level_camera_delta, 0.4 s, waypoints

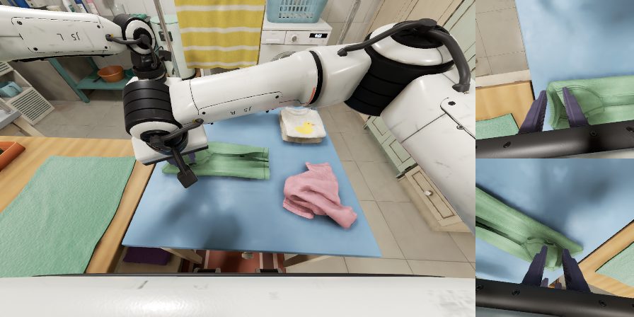R -151 358 273, -17 90 40, -93 -1 -37, 32. L -209 359 396, 0 100 -1, 100 0 -4, 34. Base. Head 0 52. Camera 1227, 0 79 61, 100 0 0

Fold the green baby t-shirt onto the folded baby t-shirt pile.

R436513502509481502500 L502515503500500500500 B500500500
